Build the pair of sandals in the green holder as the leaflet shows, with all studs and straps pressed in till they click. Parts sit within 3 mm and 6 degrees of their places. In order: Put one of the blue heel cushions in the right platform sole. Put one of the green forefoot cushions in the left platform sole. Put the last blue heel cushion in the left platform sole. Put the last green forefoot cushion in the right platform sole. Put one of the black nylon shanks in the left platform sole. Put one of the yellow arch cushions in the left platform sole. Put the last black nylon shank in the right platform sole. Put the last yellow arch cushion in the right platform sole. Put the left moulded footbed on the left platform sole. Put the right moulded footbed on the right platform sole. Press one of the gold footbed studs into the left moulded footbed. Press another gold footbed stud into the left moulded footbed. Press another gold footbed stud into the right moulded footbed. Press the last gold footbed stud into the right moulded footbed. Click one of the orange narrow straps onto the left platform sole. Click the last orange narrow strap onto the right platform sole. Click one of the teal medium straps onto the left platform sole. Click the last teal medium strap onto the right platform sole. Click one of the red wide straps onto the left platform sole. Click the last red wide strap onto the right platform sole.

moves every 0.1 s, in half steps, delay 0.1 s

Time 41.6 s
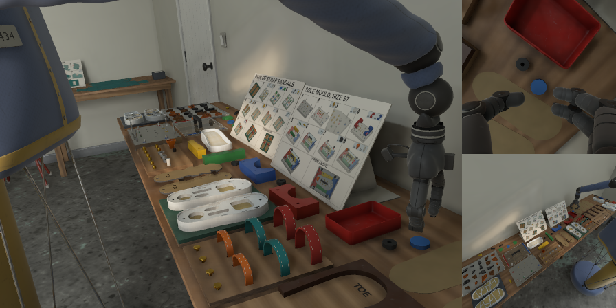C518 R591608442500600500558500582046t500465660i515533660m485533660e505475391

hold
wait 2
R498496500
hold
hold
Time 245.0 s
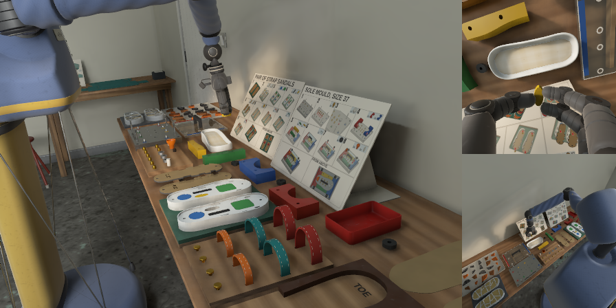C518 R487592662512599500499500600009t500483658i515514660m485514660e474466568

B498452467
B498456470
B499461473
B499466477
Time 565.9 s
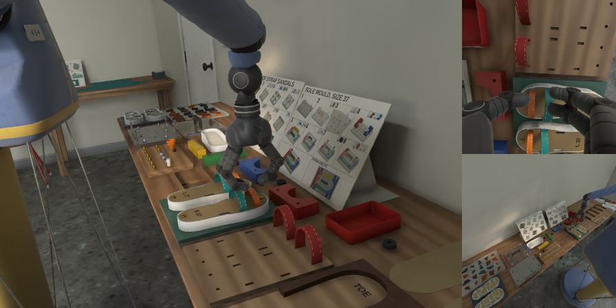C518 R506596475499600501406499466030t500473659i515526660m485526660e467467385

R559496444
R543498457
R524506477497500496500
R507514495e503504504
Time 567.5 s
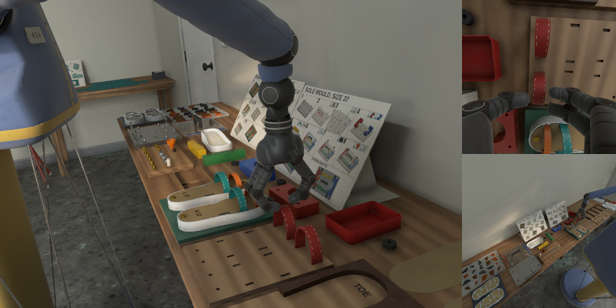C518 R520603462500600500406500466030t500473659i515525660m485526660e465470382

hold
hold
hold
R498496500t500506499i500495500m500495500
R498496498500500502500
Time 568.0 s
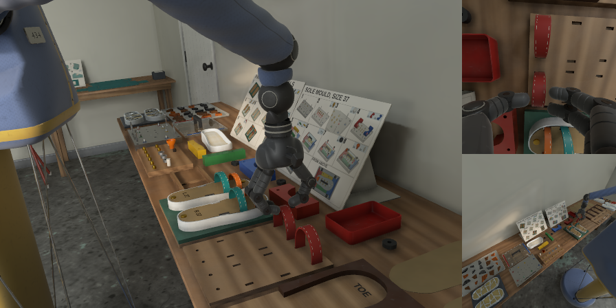C518 R520604462500600500406500466030t500473659i515525660m485526660e465471382

Rt500505500i500495500
Rt500503500i500495500m500495500
Ri500495500m500495500
Rt500502500i500495500
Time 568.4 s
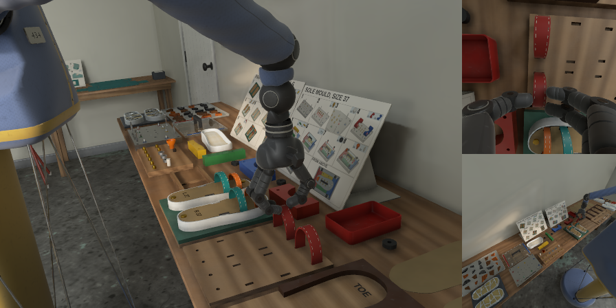C518 R520604461499600500406499466019t500479658i515520660m485520660e465471382

Rt500500499i500499499m500499499
Rt500504497i500497498m500497498
Rt500507496i500495497m500495497
Rt500508496i500494497m500494497
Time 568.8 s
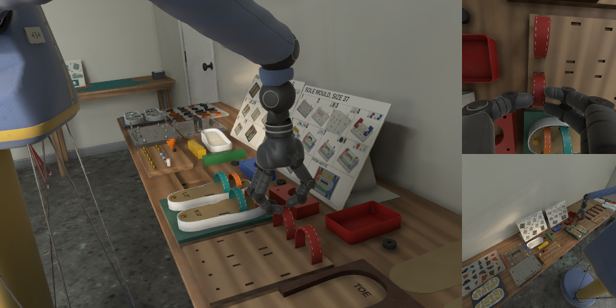C518 R520604461499600500406499466017t500479658i515518660m485519660e465471382

Rt500509497i500492497m500492497
Rt500509496
Ri500492496
R498492502m500492496
R498486502t500508496
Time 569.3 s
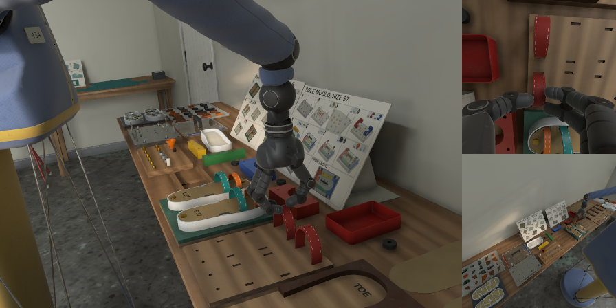C518 R520604461499600500406499466017t500479658i515518661m485519660e465471382

R498472502
R496460503
R493440507
R484424515e490462492
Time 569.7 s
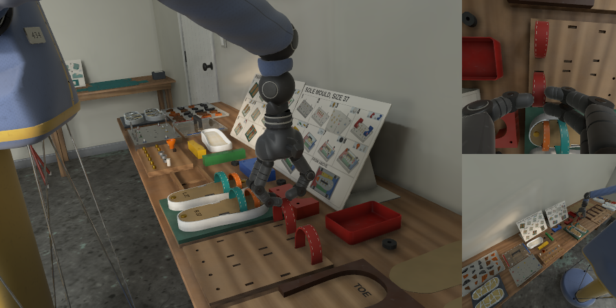C518 R520598462499600500406500466017t500479658i515518661m485519660e464468381

R470416534e496458501
R453422553e504462511
R438444571e512472518
R427468579
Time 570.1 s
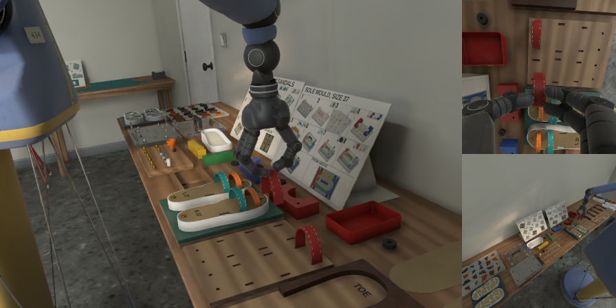C518 R513582469500600500406500466017t500479658i515518661m485519660e463460381

R422486584499498504500e529492537
R420496584e537474556
R422498584499500504500e537470558
R420496584501500504500e535486559
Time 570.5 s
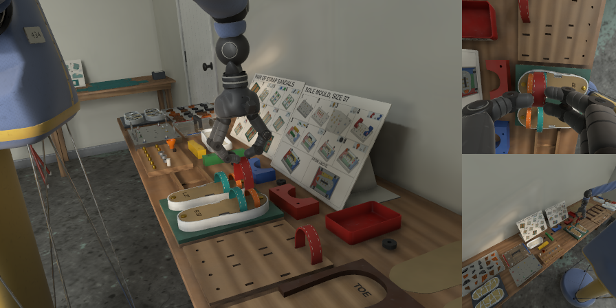C518 R496580486499600499406499465017t500479658i515518661m485519660e469455390

R420496584e535502557
R422500584501498504500e538506562
R424512581e539514570
R430526574501500504500
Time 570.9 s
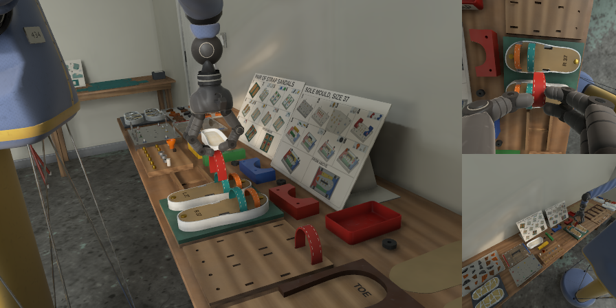C518 R480580504497600499406497465017t500479658i515518661m485519660e478453404

R451540552
R473548527
R488542510
R496530503
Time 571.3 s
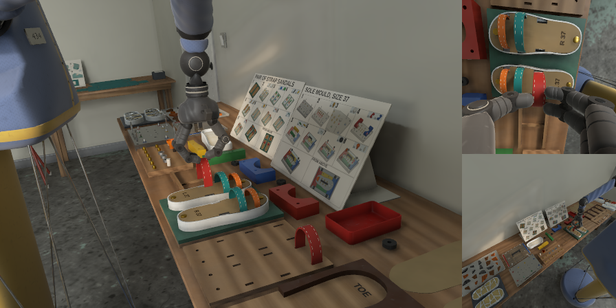C518 R471589513496600499406495465017t500479658i515518661m485519660e484459416

R498514500
hold
hold
hold
R498498502
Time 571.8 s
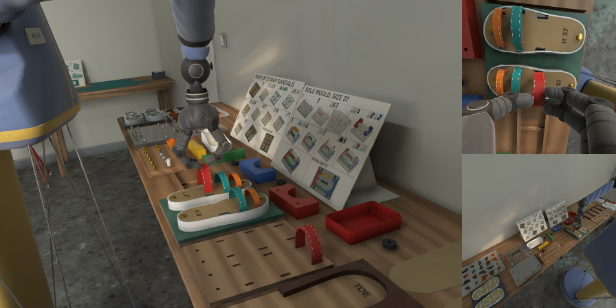C518 R471592513496600499406496465017t500479658i515518661m485519660e485463416

R498500502500498500500
R498502502
R498502502
R498504502
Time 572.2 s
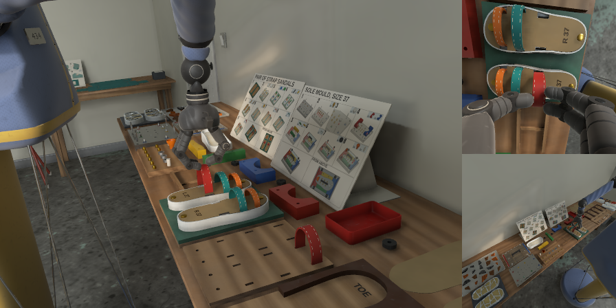C518 R471593513495600499407495464017t500479658i515518661m485519660e485463416

R498506502
R498506502
R498506502
R498506502
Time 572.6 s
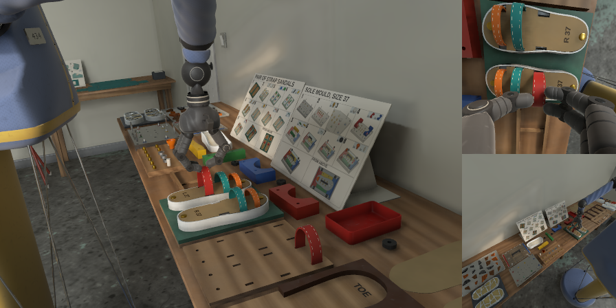C518 R471594513495600499407496464017t500479658i515518661m485519660e485464417

R496506501
R496506501
R498498502t500507497i500491495m500491495
hold
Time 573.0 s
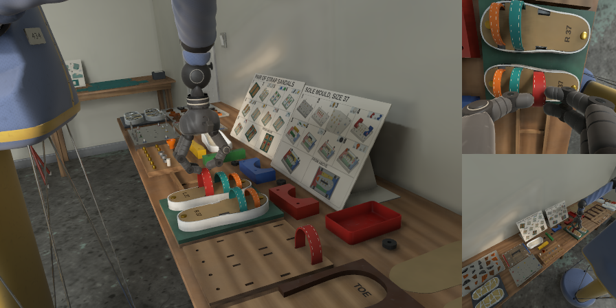C518 R471596513496600499407496464017t500480658i515519660m485519661e485466417

hold
hold
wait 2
R496496501
R496492501
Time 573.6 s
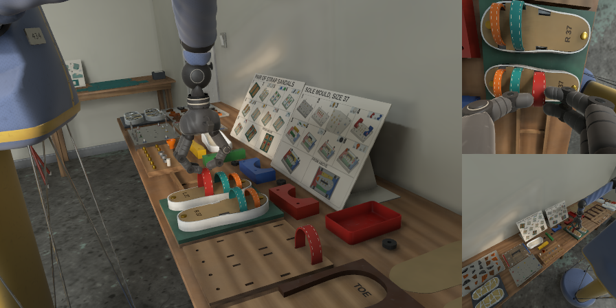C518 R471596513495600499407496464017t500479659i515518660m485518660e485466417

R498490502
R498490502
R500494500
R500498500
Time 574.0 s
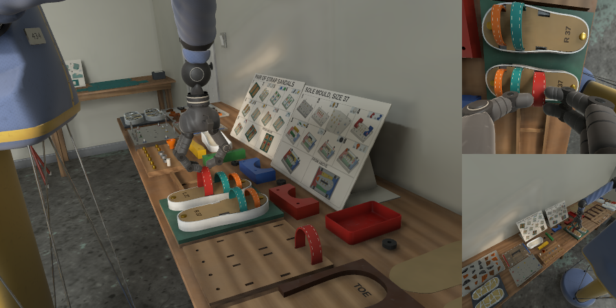C518 R471594513495600499407496464017t500479659i515518660m485518660e485465417

R498500500
R496502503
R498504502
R498506502
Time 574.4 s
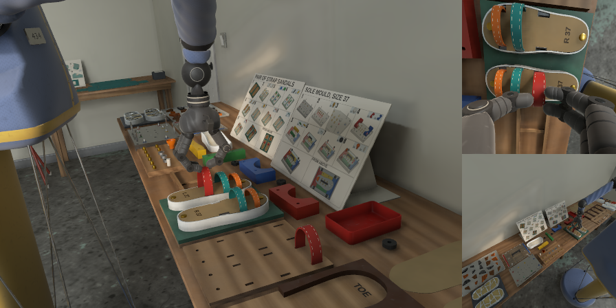C518 R471595513495600499407496464017t500479659i515518660m485518660e485465416

R498506500
R496504501
R496504503
hold
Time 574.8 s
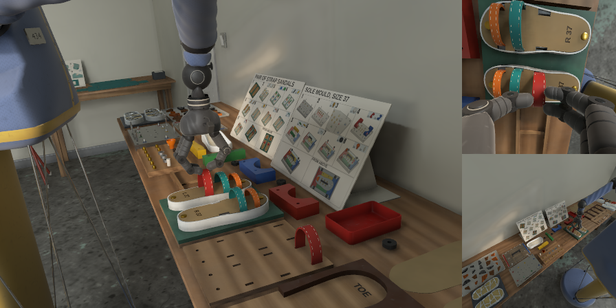C518 R471596513495600499407496464017t500479658i515518660m485518660e485466416

hold
hold
R498500500t500511495i500489494m500489493
R498502500i500488494m500488493
R498504502t500512495
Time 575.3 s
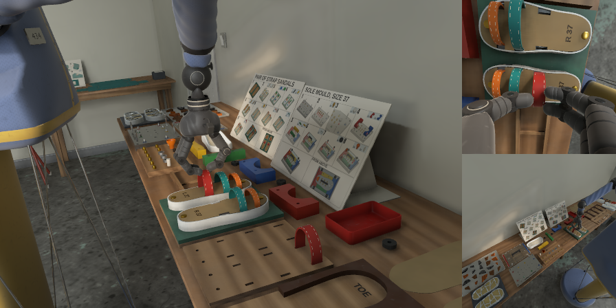C518 R471597513496600499407496464017t500479658i515518660m485518660e485467417

R498506502
R498506502
R498510502
R498512502
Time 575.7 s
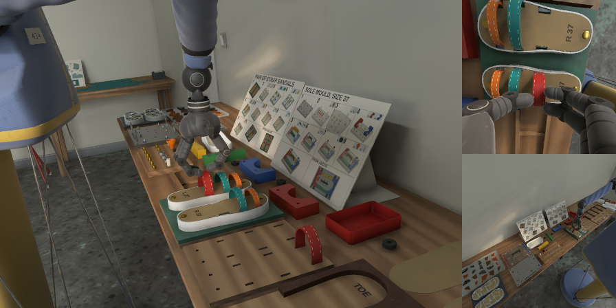C518 R471598513496600499407496464017t500479658i515518660m485518660e486467417

R498516502
R498518502t500513494i500489495m500489495
R498518500
R498498502
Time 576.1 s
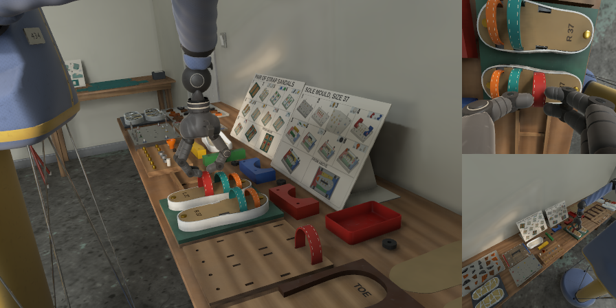C518 R471598513496600499407496464017t500480658i515519660m485519659e486468417

hold
hold
hold
hold
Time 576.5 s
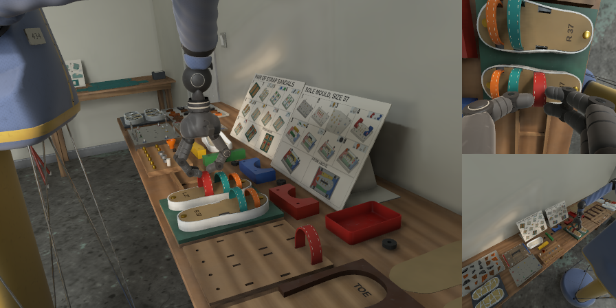C518 R471598513495600499407495464016t500480658i515519661m485519661e486468417

hold
R498498502
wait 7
Rt500508496i500491496m500491496
Rt500502499i500497499m500497499
Rt500499500i500501500m500501500
Rt500497500i500503500m500503500
Rt500496500i500504500m500504500
R498500500t500495500i500505500m500505500
hold
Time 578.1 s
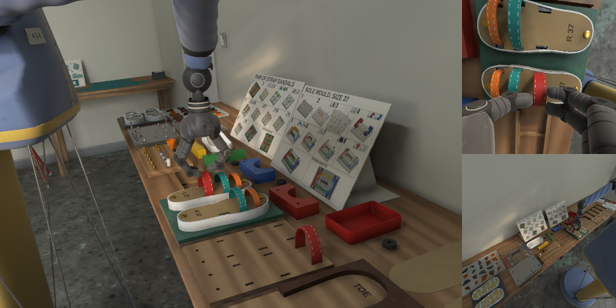C518 R471598513495600499407495464023t500477658i515522661m485522661e486468417

Ri500502499m500501499
Ri500500499
hold
Rt500500501
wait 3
R498480502t500499500i500501500m500502500
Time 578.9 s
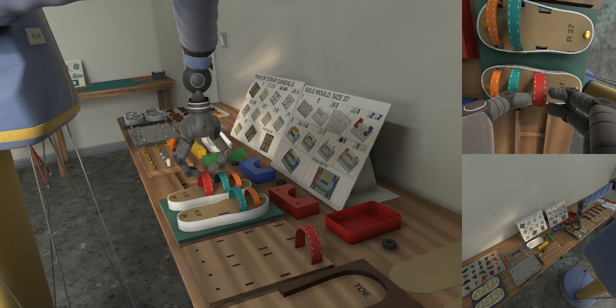C518 R471598513495600499407496464027t500474659i515524660m485524660e486468417

R502466498
R518468476
R535480449t500499500
R552490427500502498500
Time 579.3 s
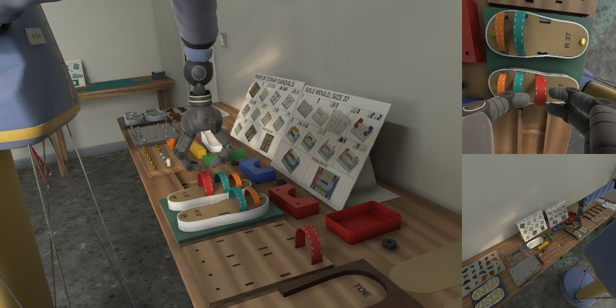C518 R474593509496600499407496464029t500474659i515525660m485526660e484465413

R560496418e457490423
R564498415e456490425
R564496415500500498500e454494429
R564496415e455498433
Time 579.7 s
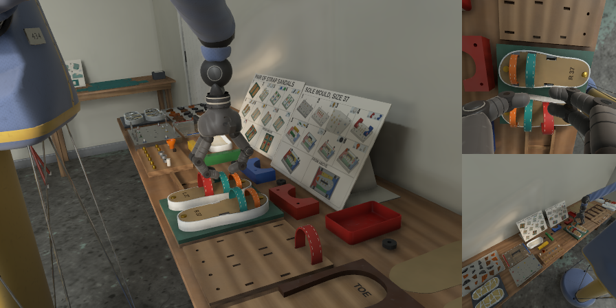C518 R488593491496600500406496465030t500473659i515525660m485526660e475462398

R564496415499500496500e456498437
R564498415e460500446
R563498413e463500454
R563498413e463500454
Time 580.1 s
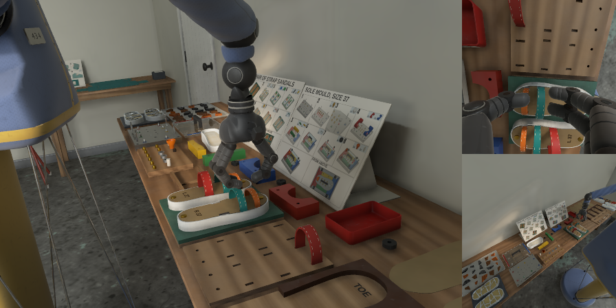C518 R502593473497600500406498465030t500473659i515525660m485526660e466462385

R563496413499502496500e466502461
R564496415
R566496415
R562500415
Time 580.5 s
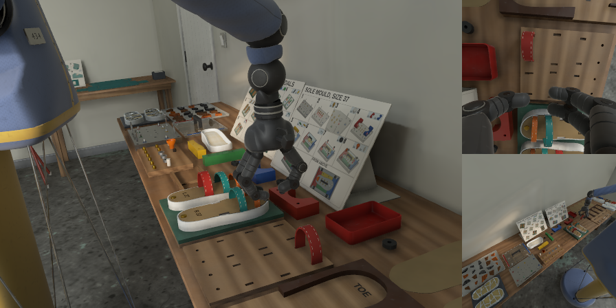C518 R516592454498600501406499466030t500473659i515525660m485526660e459461376

R558502420499500496500
R547508434e490504490
R534516453
R518520478
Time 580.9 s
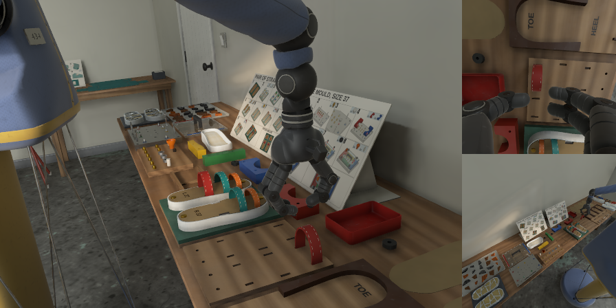C518 R528594438499600501406500466030t500473659i515525660m485526660e456462372

R503522493498502498500
R498512500
R496502503
hold
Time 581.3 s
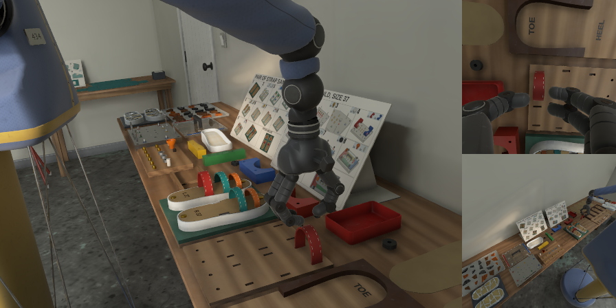C518 R530598436500600500406500466030t500473659i515525660m485526660e456464372

hold
R498508502
R498520502500498500500
R498522502
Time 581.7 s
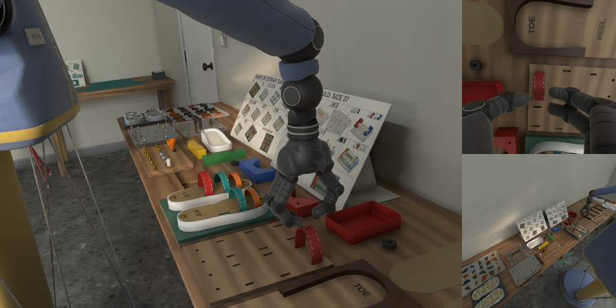C518 R530600436500600500406500466030t500473659i515525660m485526660e456465372

R500516502
R498510502
R496508503
R496504503
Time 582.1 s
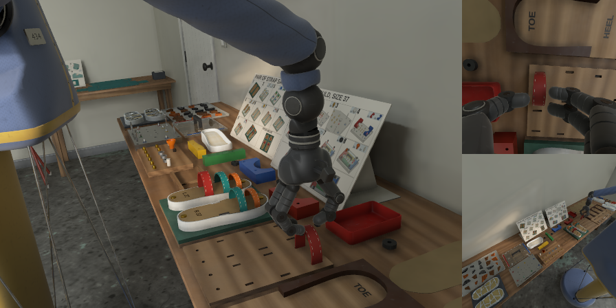C518 R530604436500600500406500466030t500473659i515525660m485526660e457467373

hold
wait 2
R498496500t500506500i500495500m500495500
hold
Ri500495500m500495500
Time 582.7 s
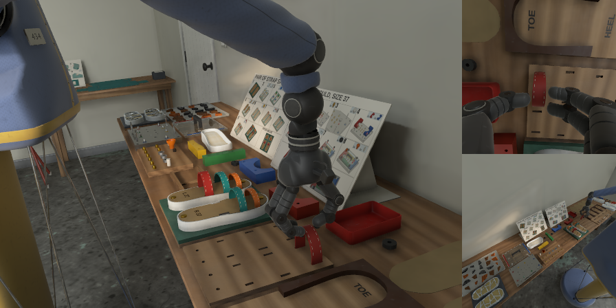C518 R530604436500600500406500466023t500477659i515522660m485523660e457468373

Rt500503500i500495500m500495500
Rt500502500i500495500m500495500
Rt500498500i500499500m500495500
Rt500500499i500499499m500499499
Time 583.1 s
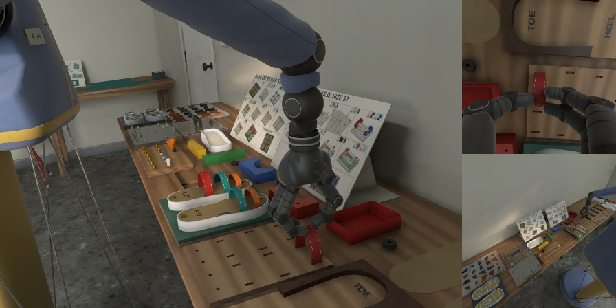C518 R530604436500600500406500466018t500479659i515519661m485519660e457467373

Rt500504497i500496498m500497498
Rt500509496i500494497m500495497
Rt500509496i500493497m500494497
Rt500509496i500492497m500493497
Ri500491496
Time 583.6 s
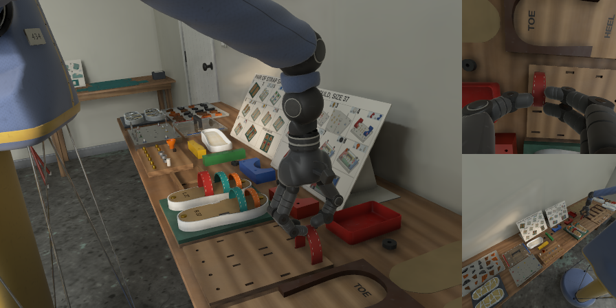C518 R530604436500600500406500466017t500479658i515518660m485518660e457467373

R498496502
R498492502m500492496
R498484502
R498472502
R496460503
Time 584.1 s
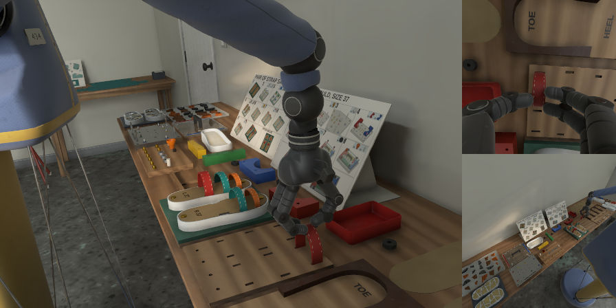C518 R530603436500600500406500466017t500479658i515518661m485518660e457467373

R493444505498502500500
R488428512e491464496
R473420527500500500500e489460496
R455420545
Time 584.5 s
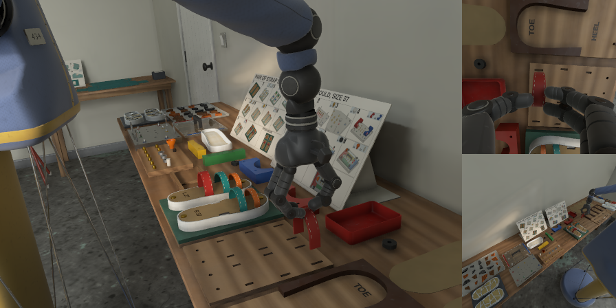C518 R529593437500600500406500466017t500479658i515518661m485518660e455462372

R438440560
R428464572
R423484579
R421494580e518496519
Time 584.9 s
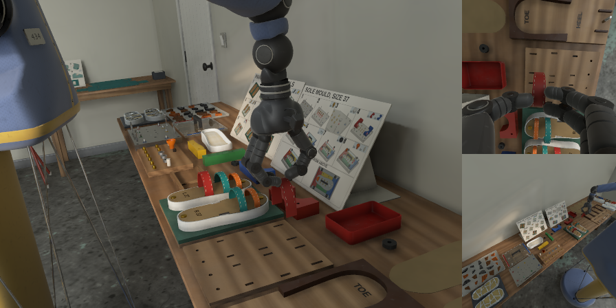C518 R517580449501600500406501466017t500479658i515518661m485518660e453456371

R419498580
R419498580501500504500
R419498580
R421500578
